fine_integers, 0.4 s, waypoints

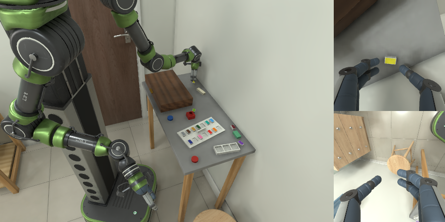R 332 -307 915, 47 -17 -87, -50 76 -42, 34, tips 0 -26 145, 12 25 146, -12 25 146. L 416 667 847, 7 -5 -100, 10 99 -4, 42, tips 0 30 145, 12 -29 147, -12 -29 147. Base. Camera 431 -625 1700, -12 72 -68, 98 18 2
33221,-30712,91468,-8663,25542,-4457,3383,0,-2593,14514,1152,2510,14644,-1151,2489,14640,41598,66684,84667,1583,30623,-650,4246,0,3017,14517,1151,-2928,14655,-1152,-2950,14694,0,0,0

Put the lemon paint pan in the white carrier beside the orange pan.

33228,-30685,91473,-8664,25544,-4458,3395,0,-2536,14508,1151,2519,14639,-1152,2498,14635,41649,66683,81845,1576,30613,-637,3092,0,2640,14417,1151,-2563,14554,-1151,-2563,14594,4,0,-3
